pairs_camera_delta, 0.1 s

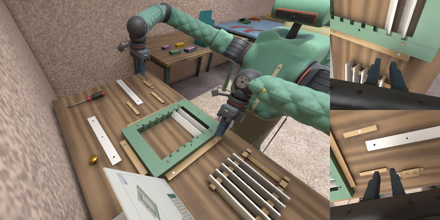R -124 -198 779, -2 75 66, -62 -53 58, 22. L 217 87 586, -28 86 44, 73 -10 67, 21. Camera 532, 3 -75 -67

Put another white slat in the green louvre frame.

R: position x=+0 y=+0 z=+0 rotation rx=+0.1 ry=+0.0 rz=+0.0 | L: position x=+35 y=+27 z=-38 rotation rx=+2.6 ry=+3.0 rz=-4.0
